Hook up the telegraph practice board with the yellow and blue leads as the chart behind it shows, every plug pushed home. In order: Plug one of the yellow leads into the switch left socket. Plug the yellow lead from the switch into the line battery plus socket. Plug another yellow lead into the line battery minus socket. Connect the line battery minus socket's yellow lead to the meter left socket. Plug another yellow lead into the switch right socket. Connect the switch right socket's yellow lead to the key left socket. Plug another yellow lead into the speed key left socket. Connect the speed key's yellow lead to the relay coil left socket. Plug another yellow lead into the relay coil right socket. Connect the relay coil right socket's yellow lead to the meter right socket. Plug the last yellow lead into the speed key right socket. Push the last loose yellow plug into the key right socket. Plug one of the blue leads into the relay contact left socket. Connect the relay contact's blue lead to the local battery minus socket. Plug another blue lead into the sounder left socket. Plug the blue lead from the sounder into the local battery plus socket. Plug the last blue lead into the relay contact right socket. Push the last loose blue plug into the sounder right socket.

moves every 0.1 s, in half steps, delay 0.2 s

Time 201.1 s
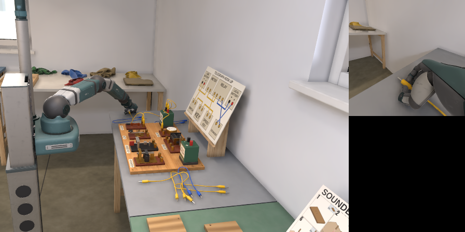C519 R433691786470586542579498561004t518533606i518560608m506543574e402609669

R500500500m500500497
Ri501496499m500500497
Rt501502499i501497499m500500497
R499500498503502501500t500501500i500498500m500500497
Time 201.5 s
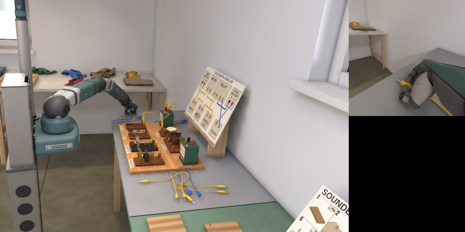C519 R433691786470586542579498561001t517534606i519557607m507543571e402609669

R499500498510508506500t501500500i500499499m500500497
R496502497517514514500m500501498
R496502497522516515500i500498499m500501500
R496502497524516514500m500500501
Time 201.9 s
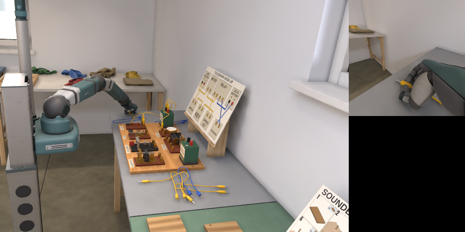C519 R433691786469583547582498557001t518534606i519557608m507543567e402608669

R496502497525516516500t499499500i500498499m500500502
R496500497524514514500i500499499m500500502
R497500499515508508500m500500503
hold
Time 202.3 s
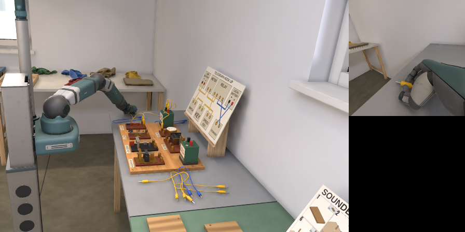C519 R432690786467569565588498547002t518533606i518557608m507544568e402606669

R500502500
Rm500500502
Rt500502500i500498500m500500502
Rt502509496i502491496m500500501
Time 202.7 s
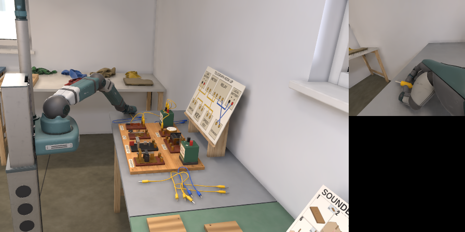C519 R432690786467565569589498545003t517533606i518557607m507544570e402606669

Rt502518491i503484490m500500499
Rt503523486i505480485m500500497
hold
Rt503524485i505478484m500500497
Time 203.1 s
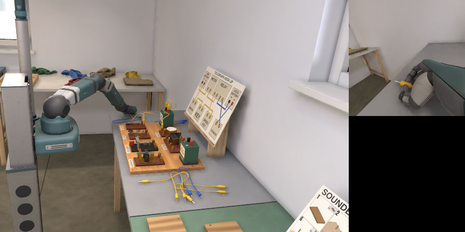C519 R432690786467565569589498545001t518534606i519556607m507544569e402606669

Ri505478483m500500497
Rm500500497
hold
Rm500501498
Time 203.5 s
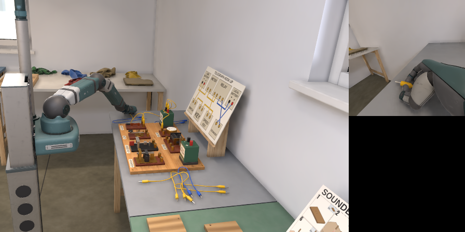C519 R432690786467565569589498545000t518535606i519556608m507544565e402606669

R500498500
R500494500
R499484503t503522486i505479484
R498474501t503518489i504482487m500501498
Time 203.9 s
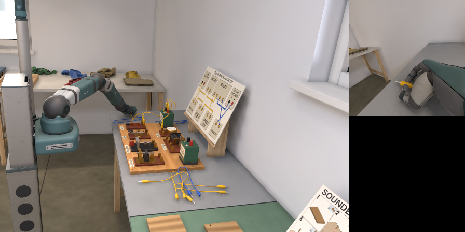C519 R432690786467565568589498545000t518535606i519557608m507545563e402605669

R500464500t502514492i503485490
R500462500t502510494i503488492
R500464500
R499474498m500500501
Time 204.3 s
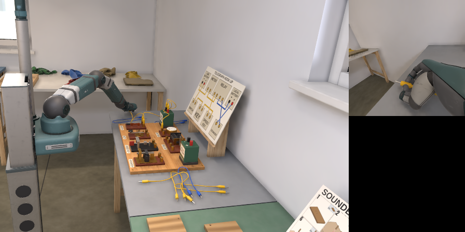C519 R432684787467565569589498545001t518535606i519556608m507546561e402602668

R500484500
Rt501512494i503488492
Ri503487492
Rt501513493
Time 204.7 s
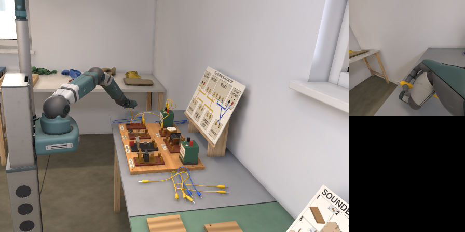C519 R432679786467565569589498545001t518535606i518556608m507546562e402597667

R499496498i503486491
R503482489t501514492
R508466477500502500500t502514492
R515444465498502496500
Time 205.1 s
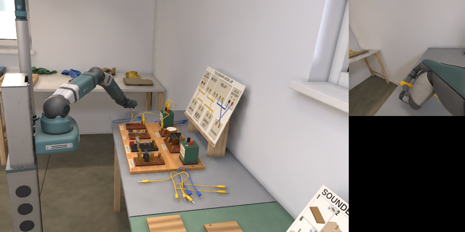C519 R432678786467565569589498545001t518535606i519556608m507546562e401597667

R520428453497500490500
R521418443495494482500t502515492i503485490
R523414437490490474500t502518490i504483488
R525416436487488468500t502520488i504481486
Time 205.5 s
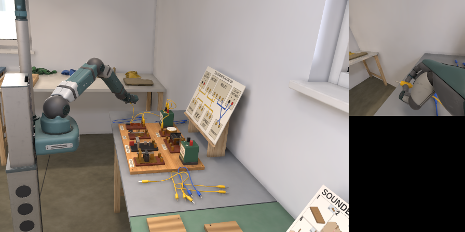C519 R436665777471567568589494545001t518535606i519556608m507546562e402584662

R525420434485486465500t503522486i505479484
R524428435484484463500t503523484i505478482
R524434435483484461500t503523485
R525442436482482459500
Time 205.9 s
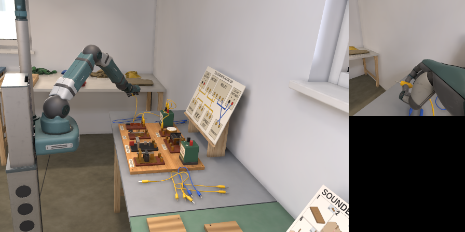C519 R442648763483579559581477554001t518535606i519556608m507546562e401566650

R525450436481482458500
R525458436480482459500
R523462437480482459500t503522486i505479483
R523470437480482459500
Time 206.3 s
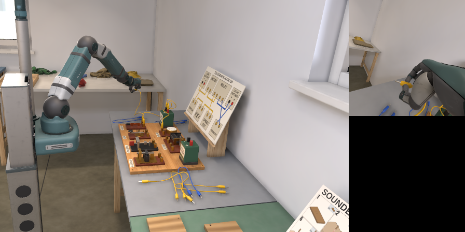C519 R448636748502588547563462568001t518535606i519556608m507546562e399554638

R523476437478482460500t502519488i504481486
R523484437478482460500t502515491i504484489m500500499
R522490436478482460500t501512494i503487492
R524498435477482458500
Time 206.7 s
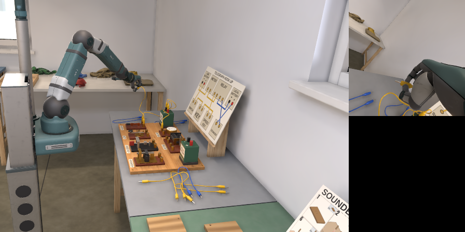C519 R453630734525590535540458581001t518535606i519556608m507546562e397546628

R525506434475484459500m500500501
R525516434476484461500
R526522431474486462500
R528532430474486462500t502513493i503486491
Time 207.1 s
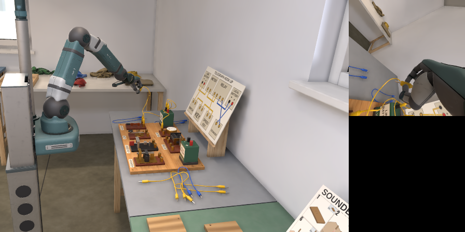C519 R459630719549584525516464592001t518535606i518556608m507546562e395542620

R530544429474488462500i503486490
R530558426474490464500t502514493
R530566426476492468500t501514492i503485489
R530576429477494471500
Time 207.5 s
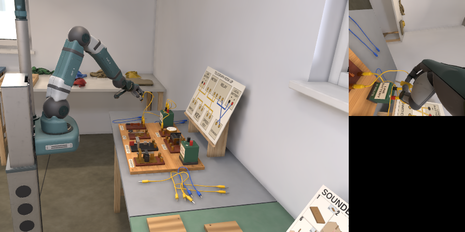C519 R466638704569570516497480598001t518535606i519556608m507546562e395541617

R529584432482498476500
R527582440490504485500
R522570452495506496500
R516552466498506501500
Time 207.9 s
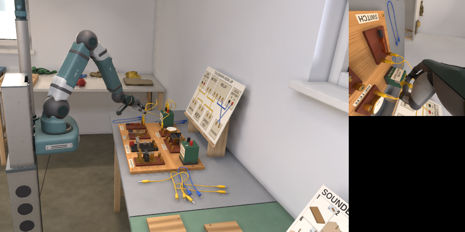C519 R472654689582557510491496600001t518535606i519556608m507546562e403545621

R510536476500506500500
R506522485
R504514491
hold
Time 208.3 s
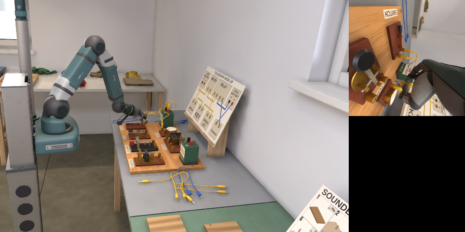C519 R475665682582556506496497600001t518535606i519556608m507546562e411551626

R501502497
hold
R502500499
hold
R500500500
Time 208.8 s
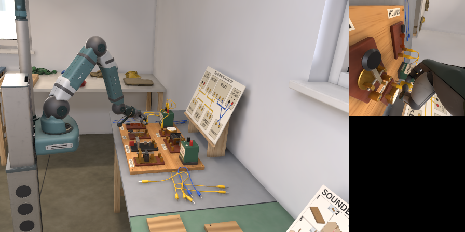C519 R475666681583556505496497600001t518535606i519556608m507546562e412552626

R500500500499500503500
R499504498498502505500
R498508496499502507500
R497510499498502505500
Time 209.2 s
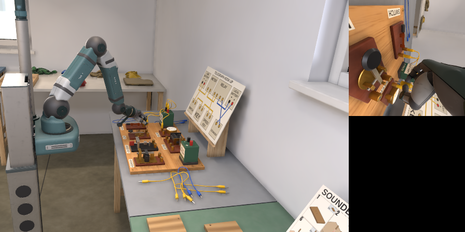C519 R475666681582557505496497600001t518535606i519556608m507546562e412552626

R500510500
R500508500
R500506500
R500506500
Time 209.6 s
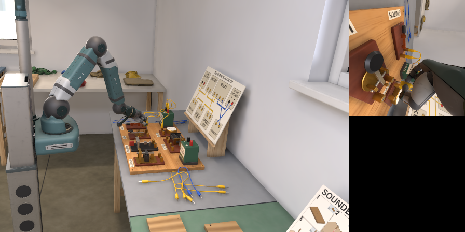C519 R475668681580560503497498600001t518535606i519556608m507546562e413553627

R500506500
R500504500
R500504500
hold
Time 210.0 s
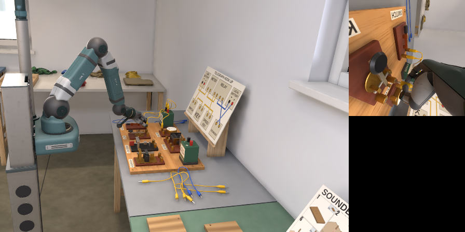C519 R475670681580560503497498600001t518535606i519556608m507546562e413554628

hold
hold
R499502498
R499506498
R500506500
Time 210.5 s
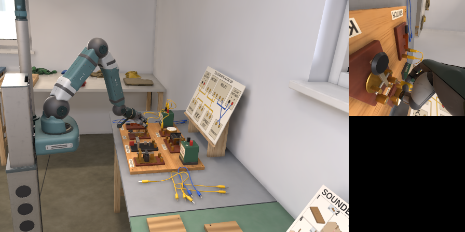C519 R475670681580560503497498600001t518535606i519556608m507546562e414554628

R500508500t503516491i504483488
R499510498t503519489i504481486
R499512498t504521487i505479484
R500512500t504523485i506478481
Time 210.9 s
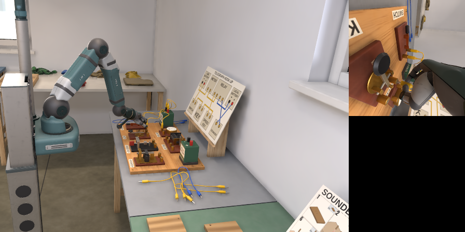C519 R475671681580560503497498600001t517535606i519556608m507546562e414555628

R499514498
R499518498i506478482
R501522497
R501520497
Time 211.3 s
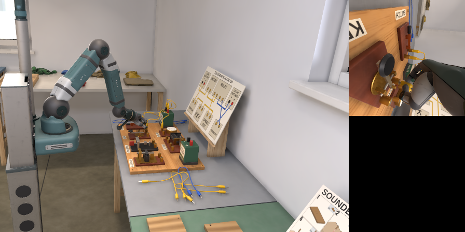C519 R475673681580559504497497600001t518535606i519556608m507546562e415556630

R501518497t503523484i505478483
hold
hold
hold
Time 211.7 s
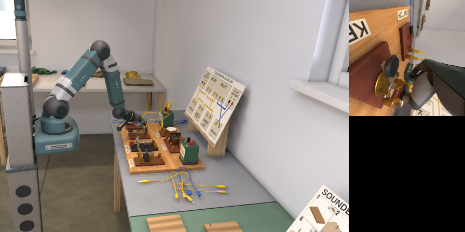C519 R475674681580559504498497600001t517535606i518557608m507546562e416557630

R500510500
R500506500
R500502500
R500498500
R500496500
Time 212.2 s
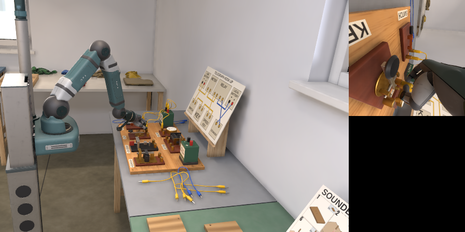C519 R475674681580560504498497600001t516536605i518557608m507546562e416557630

hold
hold
Rt502512493i503487492
Rt499500500i500499500
Rt500498500i500502500
